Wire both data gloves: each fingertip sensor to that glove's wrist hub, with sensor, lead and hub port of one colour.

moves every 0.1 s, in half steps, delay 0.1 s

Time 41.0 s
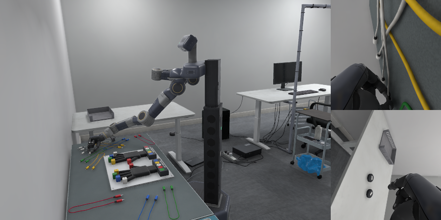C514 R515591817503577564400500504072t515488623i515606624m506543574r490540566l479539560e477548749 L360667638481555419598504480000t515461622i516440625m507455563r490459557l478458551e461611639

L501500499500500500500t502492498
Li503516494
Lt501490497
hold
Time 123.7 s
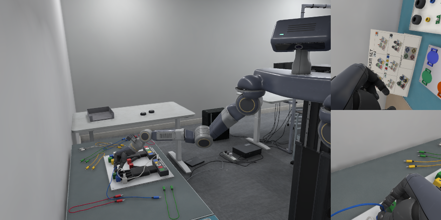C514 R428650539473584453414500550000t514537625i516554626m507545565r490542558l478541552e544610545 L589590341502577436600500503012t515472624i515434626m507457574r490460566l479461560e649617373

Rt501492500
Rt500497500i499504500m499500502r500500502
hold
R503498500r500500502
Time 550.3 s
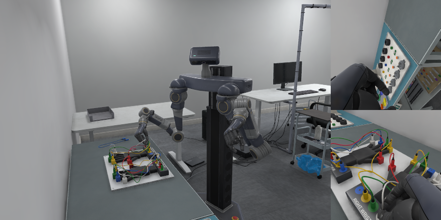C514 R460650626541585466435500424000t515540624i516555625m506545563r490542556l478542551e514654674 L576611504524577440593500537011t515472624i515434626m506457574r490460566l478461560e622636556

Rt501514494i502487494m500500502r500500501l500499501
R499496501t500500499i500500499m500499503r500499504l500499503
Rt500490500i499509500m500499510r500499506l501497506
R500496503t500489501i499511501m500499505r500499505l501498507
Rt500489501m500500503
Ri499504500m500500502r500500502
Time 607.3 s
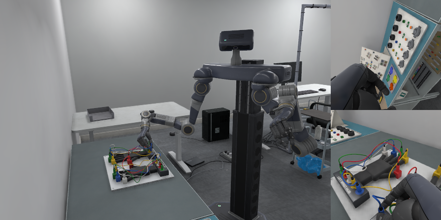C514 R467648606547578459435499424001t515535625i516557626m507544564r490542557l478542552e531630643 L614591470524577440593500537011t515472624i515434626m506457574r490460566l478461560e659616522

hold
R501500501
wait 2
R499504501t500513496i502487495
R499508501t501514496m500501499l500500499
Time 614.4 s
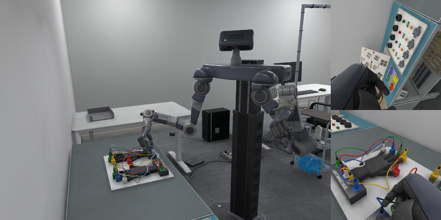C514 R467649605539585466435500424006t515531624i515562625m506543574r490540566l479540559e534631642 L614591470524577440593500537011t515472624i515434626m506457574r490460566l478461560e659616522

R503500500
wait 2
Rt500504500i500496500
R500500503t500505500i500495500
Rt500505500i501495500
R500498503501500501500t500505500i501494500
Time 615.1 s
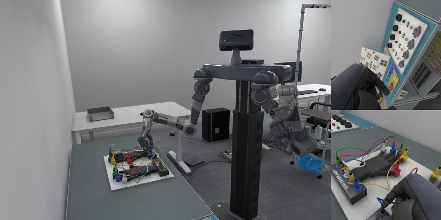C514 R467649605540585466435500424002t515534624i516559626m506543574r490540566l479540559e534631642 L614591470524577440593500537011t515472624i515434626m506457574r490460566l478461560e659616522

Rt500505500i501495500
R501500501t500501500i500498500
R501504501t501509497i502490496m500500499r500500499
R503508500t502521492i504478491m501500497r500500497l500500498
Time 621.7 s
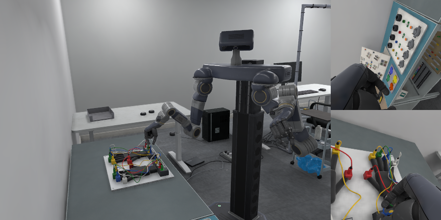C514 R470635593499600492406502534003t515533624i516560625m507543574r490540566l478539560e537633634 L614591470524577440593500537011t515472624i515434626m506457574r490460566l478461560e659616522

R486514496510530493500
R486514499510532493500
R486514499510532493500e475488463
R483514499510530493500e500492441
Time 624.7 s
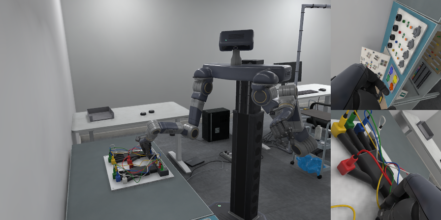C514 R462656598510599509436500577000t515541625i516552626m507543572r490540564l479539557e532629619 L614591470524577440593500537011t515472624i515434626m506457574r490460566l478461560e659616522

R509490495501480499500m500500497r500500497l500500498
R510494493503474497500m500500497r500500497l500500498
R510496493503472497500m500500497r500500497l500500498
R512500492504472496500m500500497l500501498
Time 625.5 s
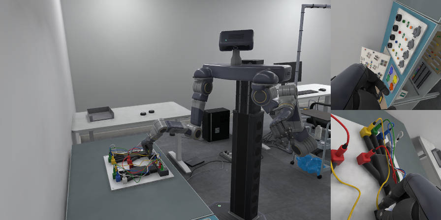C514 R466655595510598518413500549000t517540625i520551626m507544564r491540558l479540552e538632624 L614591470524577440593500537011t515472624i515434626m506457574r490460566l478461560e659616522

R516498499500470500500m500501499l500501499
R516500499500470500500r500502499l500501499
R516500499500470500500
R515498502500472500500
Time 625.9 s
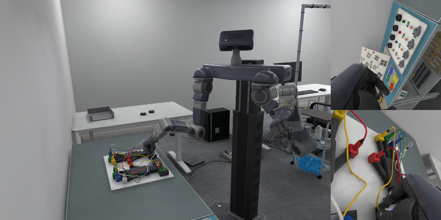C514 R469655595506598520404500528000t517540625i520551626m507545563r490542557l478541551e544634629 L614591470524577440593500537011t515472624i515434626m506457574r490460566l478461560e659616522

R515498502500472500500
R514500504499470501500
R515500505499470501500
R517498507500470500500
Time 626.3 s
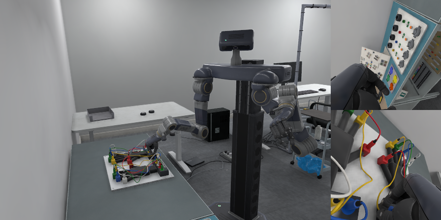C514 R472655595502598521400500508000t517540625i520551626m507545563r490543556l478542551e551635634 L614591470524577440593500537011t515472624i515434626m506457574r490460566l478461560e659616522

R515498508500470500500
R514500509500472500500
R515500511500472500500
R516500512500470500500
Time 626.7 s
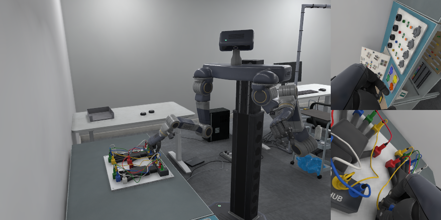C514 R475654596496598521402500482000t517540625i520551626m507545563r490543556l478542551e558635638 L614591470524577440593500537011t515472624i515434626m506457574r490460566l478461560e659616522

R515500514500470500500
R513500512500472500500
R513500512500472500500
R513500512500474500500
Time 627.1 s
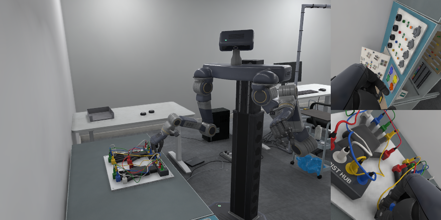C514 R478654598491598519408500461000t517540625i520551626m507545563r490543556l478542551e565634641 L614591470524577440593500537011t515472624i515434626m506457574r490460566l478461560e659616522

R511500509499478499500
R508500509499484499500
hold
hold
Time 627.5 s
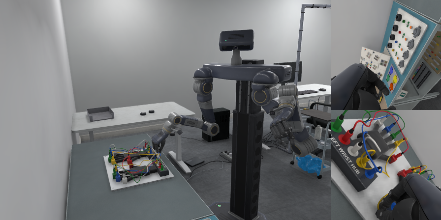C514 R480655600489598517416500446000t517540625i520551626m507545563r490543556l478542551e569633642 L614591470524577440593500537011t515472624i515434626m506457574r490460566l478461560e659616522

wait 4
R500500503
hold
hold
R501500501
hold
R503506500501500501500
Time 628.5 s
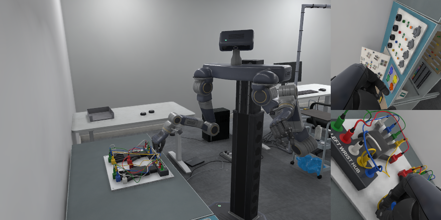C514 R480655600489598517416500445000t517540625i520551626m507545563r490543556l478542551e569633642 L614591470524577440593500537011t515472624i515434626m506457574r490460566l478461560e659616522

R503512497
R503516495503498503500
R503518495
R503516495501500501500
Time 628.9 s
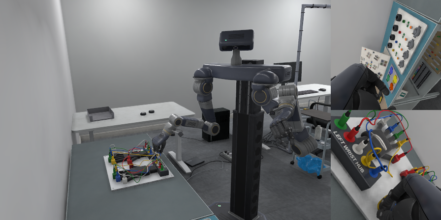C514 R481658599487597519417500445000t517540625i520551626m507545563r490543556l478542551e570633643 L614591470524577440593500537011t515472624i515434626m506457574r490460566l478461560e659616522

R502512496501500501500t500518493
R501506499501500501500
hold
hold
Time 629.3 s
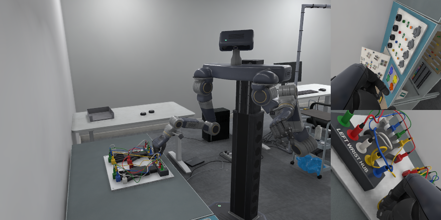C514 R481660599486597520416499445000t517540625i520551626m507545563r490543556l478542551e571633644 L614591470524577440593500537011t515472624i515434626m506457574r490460566l478461560e659616522

hold
Rt499512495i498489495m500500502r500499502l500499501
Rt499500498i497501498m500498507r500499504l501498505
Rt499492500i497510500m500499507r500499506l500499506
Rt501491500i498512500m500500506r500499505l501498507
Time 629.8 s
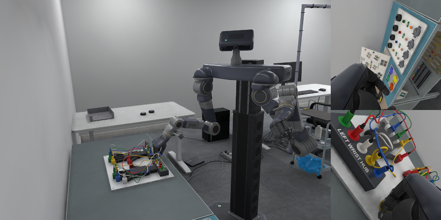C514 R481660598486597520416500445000t514540624i517551625m507544565r490542558l478541552e571633644 L614591470524577440593500537011t515472624i515434626m506457574r490460566l478461560e659616522

Rt501491500i498511500m499500506r500500502
Rt500496500i498505500m500499503r500500502
Rt500499500i500501500m500500502r500500502l500500501
Ri500499500
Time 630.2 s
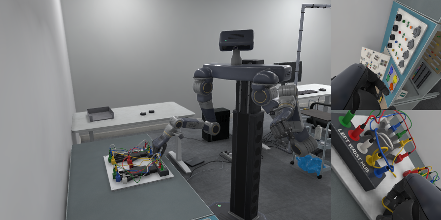C514 R481660598486597520417500445008t515530624i515564625m507543574r490541564l479539559e571632644 L614591470524577440593500537011t515472624i515434626m506457574r490460566l478461560e659616522

Rt500501500r500500502
R501498501i500499500
R500490503497500497500r500499501
R498478507492500494500r500499501
R497468511486500491500
R497462511484498488500
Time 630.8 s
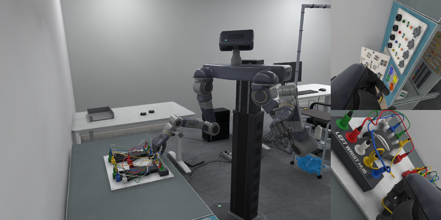C514 R481658599489598517416500445007t515531624i515563625m507544574r490540566l478539559e570633643 L614591470524577440593500537011t515472624i515434626m506457574r490460566l478461560e659616522

R495460512481496488500
R495462515480496486500
R496464514480494486500
R496464514481494485500
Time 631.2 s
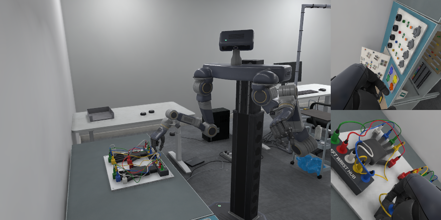C514 R480649601498600503418500443007t515531624i515562625m507544574r490540566l479539559e565634639 L614591470524577440593500537011t515472624i515434626m506457574r490460566l478461560e659616522

R496466514481494485500
R496470514482494486500
R498476513485496489500
R498480510488498492500
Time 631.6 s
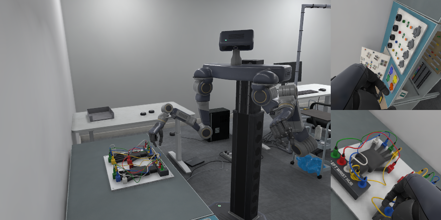C514 R480642603509599489421500439007t515531624i515562625m507544574r490540566l479539559e557635635 L614591470524577440593500537011t515472624i515434626m506457574r490460566l478461560e659616522

R500488506493498495500
hold
hold
R490500507496496496500t500499500
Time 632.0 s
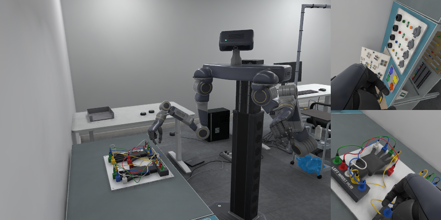C514 R480639603512598484422500438007t515531624i515562625m507544574r490540566l479539559e553635634 L614591470524577440593500537011t515472624i515434626m506457574r490460566l478461560e659616522

R475500511489492491500
R459498518485488486500
R452498521483486483500
R446500521480484480500
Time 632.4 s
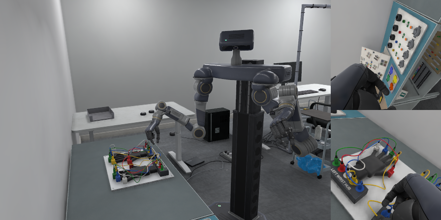C514 R475639605520596478425500434007t515530624i515562625m507544574r490540566l479539559e545634632 L614591470524577440593500537011t515472624i515434626m506457574r490460566l478461560e659616522

R448508520480484480500
R470526508483486483500
R495544494489490488500
R511546488495496494500
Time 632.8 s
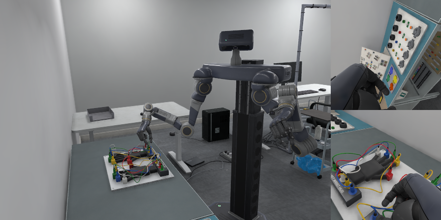C514 R465642608536587468434500425008t515530624i515562625m507544574r490540566l479539559e529630632 L614591470524577440593500537011t515472624i515434626m506457574r490460566l478461560e659616522

R516536488
R510520493
hold
hold
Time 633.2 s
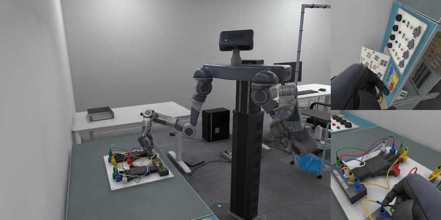C514 R467649605540585466435500424008t515530624i515562625m507544574r490540566l479539559e533631632 L614591470524577440593500537011t515472624i515434626m506457574r490460566l478461560e659616522

R501500501
Rt500504500i500497500
Ri500496500
Rt500504500i500496500
Rt500504500i500496500
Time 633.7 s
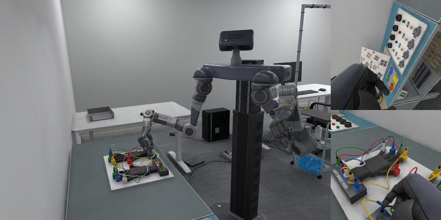C514 R467649605539586466435500424004t515533624i516560625m507544574r490540566l479539559e533631632 L614591470524577440593500537011t515472624i515434626m506457574r490460566l478461560e659616522

Rt500504500i500496500
Rt500504500
R503500500t500504500i500501500
R503500500t500504499i501495499
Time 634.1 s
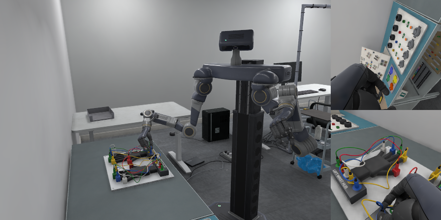C514 R467649605539586466435500424000t515537624i516557626m507544574r490540566l479539559e533631632 L614591470524577440593500537011t515472624i515434626m506457574r490460566l478461560e659616522

Rt501507497i502491497m500500498r500501498l500501498
Rm500500497r500500497
Rt500508498i501490497m500500497r500500497l501500497
Rt501509498i501490497m500500497r500500497l501501498
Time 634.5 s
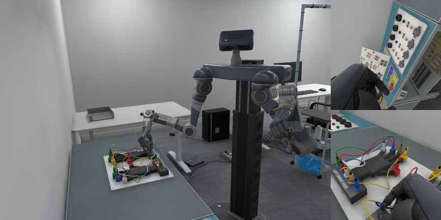C514 R467649605539586466435500424000t515538624i517555625m507544572r490541564l478540558e533631632 L614591470524577440593500537011t515472624i515434626m506457574r490460566l478461560e659616522

Ri501491497m500500497r500500497l501501498
R500502503t501510496i502489496m500500497r500500497l500500498
R500506503t501509497i502490497m500500497r500500497l500500498
R501510501t501510496i502489496m500500497l500500498
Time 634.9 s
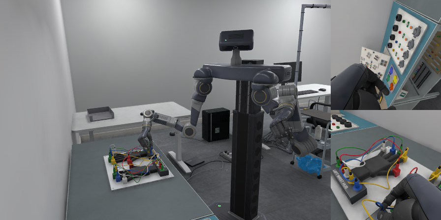C514 R467649605539586466435500424000t515538624i516555626m507544568r490540561l479540555e533631632 L614591470524577440593500537011t515472624i515434626m506457574r490460566l478461560e659616522

R501514501501500499500t501512496i502488495m500500497r500501497l500501498
R501516501t501514495i502486494m500500497l500501498
R501516501t501517494i502484493m500501498l500501498
Rt501518493i503483493m500501498r499501499
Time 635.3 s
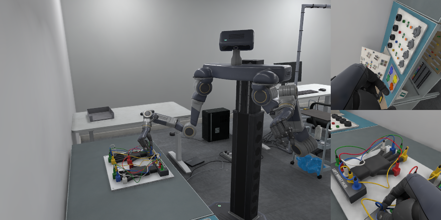C514 R467650605539586467435500424000t516538624i517554625m507544565r490541558l478541553e533631632 L614591470524577440593500537011t515472624i515434626m506457574r490460566l478461560e659616522

Rt501519493i503482493
R504514502501500499500t501518494i502483493r499501499
Rt500518494r500501499
Rt499511497i493491496m500500501r500501500
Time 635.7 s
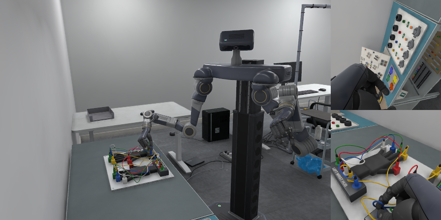C514 R467651606540586467435500424000t517540623i525551625m507545563r490542557l478541551e533631632 L614591471523577440593500537011t515472624i515434626m506457574r490460566l478461560e659616522

Rt500506498i497493497m500500502r500500501l501500501
Rt501505499i498494498m500499503r500500502l501499502
Rt502507498i500492497m500499503r500499503l501499503
Rt502509497i501491497l500499502
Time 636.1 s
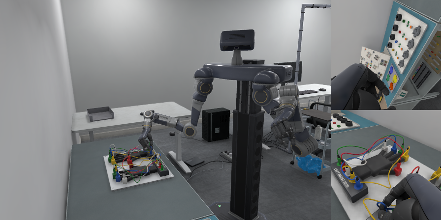C514 R468650605540586467436500423000t514539624i517553625m507545565r490542557l479541552e533631632 L615591470523577440593500537011t515472624i515434626m506457574r490460566l478461560e659616522

R497518505t502511496i501490496
R495518507
Rt501513496i501488495r500501499l500500499
R494518505
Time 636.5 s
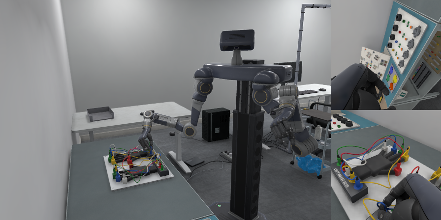C514 R468651605540586467436500423000t515540624i517553625m507544567r490541560l478540554e533631632 L614591470523577440593500537011t515472624i515434626m506457574r490460566l478461560e659616522

Rt502514495i502486494m500500499
Rt502516494i502485493m500501498r500500499l501501499
Ri502483493r500500498
Rt501518493i502482492m500501498l500501499
R495518507
hold
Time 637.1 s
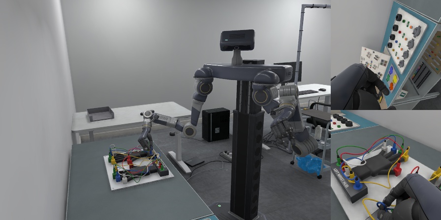C514 R468651605540586467436500423000t516539624i517553625m507545565r490542558l479541553e533631632 L614591470523577440593500537011t515472624i515434626m506457574r490460566l478461560e659616522

Rt500518493m500500499r500501499l500500499
R497514503
R500508500
R501502499
R501498499499500501500
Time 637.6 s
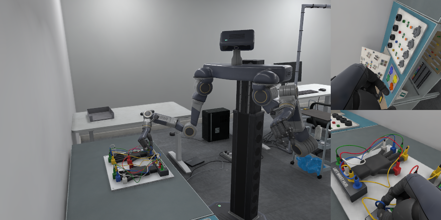C514 R468651605540586467435501424000t517541623i521552625m507545563r490543556l478541551e533631632 L614591470523577440593500537011t515472624i515434626m506457574r490460566l478461560e659616522

R500496497
hold
hold
hold
